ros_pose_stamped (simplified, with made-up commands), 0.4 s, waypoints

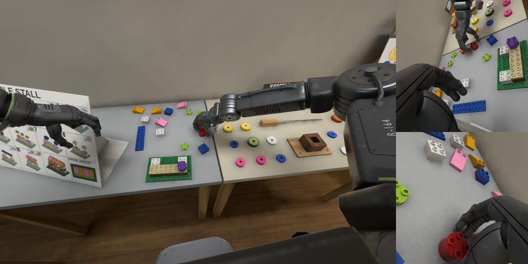R 543 -105 21, 0 0 -100, 78 63 0, 42, tips 12 12 105, 20 69 106, 5 64 106, -8 34 55, -18 33 50. L 423 238 202, 0 0 -100, -50 87 0, 54, tips 12 -6 104, 20 -73 105, 6 -73 105, -8 -34 55, -18 -33 50. Base. Head -10 50. Camera 129 -13 522, 63 -11 -77, -17 -98 0
right_pose: {position: {x: 0.5425, y: -0.1053, z: 0.0208}, orientation: {x: -0.432, y: -0.902, z: -0.001, w: 0.002}}
right_gripper: {position: 0.0421}
right_thumb: {thumb_x: 0.0124, thumb_y: 0.0117, thumb_z: 0.1048}
right_index: {index_x: 0.0198, index_y: 0.0685, index_z: 0.1058}
right_middle: {middle_x: 0.0054, middle_y: 0.0643, middle_z: 0.1056}
right_ring: {ring_x: -0.0082, ring_y: 0.0338, ring_z: 0.0554}
right_little: {little_x: -0.0176, little_y: 0.0329, little_z: 0.0499}
left_pose: {position: {x: 0.4234, y: 0.2378, z: 0.2023}, orientation: {x: 0.258, y: -0.966, z: 0.000, w: 0.001}}
left_gripper: {position: 0.0538}
left_thumb: {thumb_x: 0.0122, thumb_y: -0.0063, thumb_z: 0.1043}
left_index: {index_x: 0.0195, index_y: -0.0725, index_z: 0.1054}
left_middle: {middle_x: 0.0057, middle_y: -0.0728, middle_z: 0.1053}
left_ring: {ring_x: -0.0079, ring_y: -0.0341, ring_z: 0.0554}
left_little: {little_x: -0.0181, little_y: -0.0328, little_z: 0.0502}
base: {forward: 0.0000, left: 0.0000, turn_left: 0.000}
head: {pan: -0.175, tilt: 0.873}

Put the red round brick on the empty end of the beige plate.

right_pose: {position: {x: 0.5425, y: -0.1052, z: 0.0188}, orientation: {x: -0.432, y: -0.902, z: -0.001, w: 0.001}}
right_gripper: {position: 0.0275}
right_thumb: {thumb_x: 0.0124, thumb_y: 0.0188, thumb_z: 0.1048}
right_index: {index_x: 0.0199, index_y: 0.0599, index_z: 0.1058}
right_middle: {middle_x: 0.0054, middle_y: 0.0545, middle_z: 0.1056}
right_little: {little_x: -0.0175, little_y: 0.0323, little_z: 0.0498}
left_pose: {position: {x: 0.4232, y: 0.2379, z: 0.2023}, orientation: {x: 0.258, y: -0.966, z: 0.000, w: 0.001}}
left_gripper: {position: 0.0542}
left_thumb: {thumb_x: 0.0123, thumb_y: -0.0060, thumb_z: 0.1043}
left_index: {index_x: 0.0195, index_y: -0.0727, index_z: 0.1054}
left_middle: {middle_x: 0.0057, middle_y: -0.0730, middle_z: 0.1054}
left_ring: {ring_x: -0.0079, ring_y: -0.0340, ring_z: 0.0551}
left_little: {little_x: -0.0180, little_y: -0.0328, little_z: 0.0503}
